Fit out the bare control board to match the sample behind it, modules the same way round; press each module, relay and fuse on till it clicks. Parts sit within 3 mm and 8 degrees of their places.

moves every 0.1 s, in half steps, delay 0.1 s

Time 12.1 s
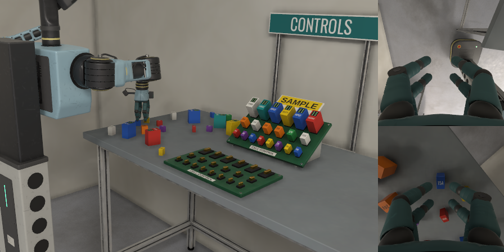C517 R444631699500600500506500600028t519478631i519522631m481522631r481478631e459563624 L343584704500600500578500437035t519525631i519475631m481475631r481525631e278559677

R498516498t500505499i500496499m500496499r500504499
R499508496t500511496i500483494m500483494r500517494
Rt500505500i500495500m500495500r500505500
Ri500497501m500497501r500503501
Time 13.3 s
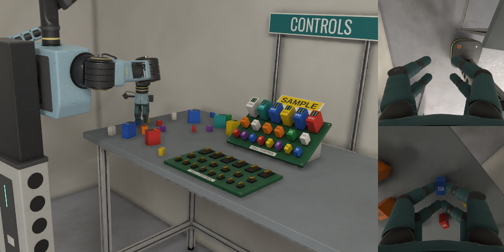C517 R444630698499600501506500600009t519487630i519512630m481505627r481495627e459562624 L343584704500600500578500437035t519525631i519475631m481475631r481525631e278558677

R547448446500496500500
R575456417500492500500
R596466395500488500500e609468407
R606478383498484500500e602472396
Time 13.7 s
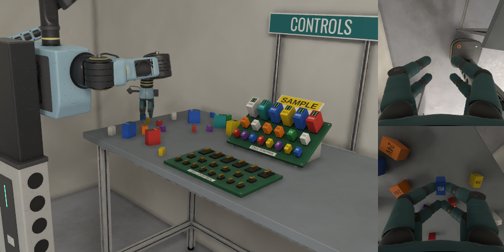C517 R457623685500600502501498600009t519487630i519512630m481505627r481495627e475556613 L343584704500600500578500437035t519525631i519475631m481475631r481525631e278558677

R609484377498482500500e591476387
R605488374498480502500
R603488372498478502500
R603488370498478500500
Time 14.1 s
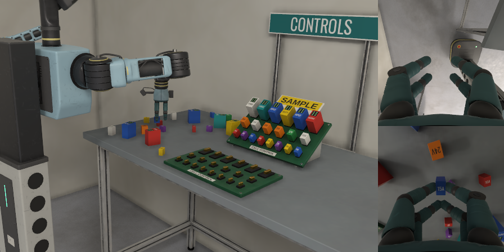C517 R475621664500600502489498599009t519487630i519512630m481505627r481495627e490553591 L343584704500600500578500437035t519525631i519475631m481475631r481525631e278559677

R602490368496478499500e541496366
R600492368496478499500e529498369
R596492367498476500500e517498367 Le499500504
R594492365498476500500e505504368
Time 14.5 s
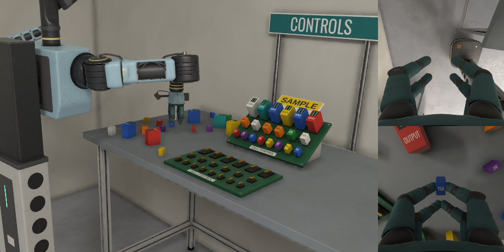C517 R491619641500600502476498597009t519487630i519512630m481505627r481495627e495552567 L343584704500600500578500437035t519525631i519475631m481475631r481525631e278558676

R590492362498478500500e493508366
R589492360498478500500e482512371
R587494360498478500500e473514378
R583494357498476500500
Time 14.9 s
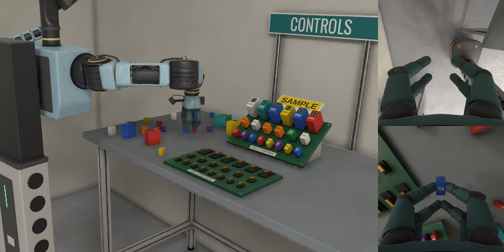C517 R506618618499600502463498593009t519487630i519512630m481505627r481495627e493554544 L343584704500600500578500437035t519525631i519475631m481475631r481525631e278559677

R581494355496478499500
R579496355498478500500
R575496354498478500500
R573496352498478498500
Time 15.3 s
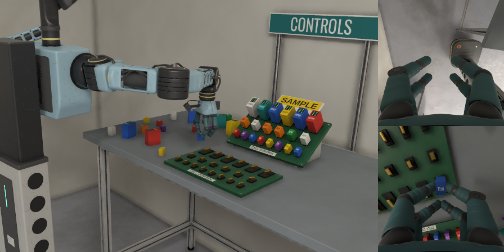C517 R518617596499600502452498588009t519487630i519512630m481505627r481495627e485557526 L343584704500600500578500437035t519525631i519475631m481475631r481525631e278559677

R570496350498476498500
R568498349498476498500e449518441
R566498349498478500500e456518452
R562498347496478499500e462518463
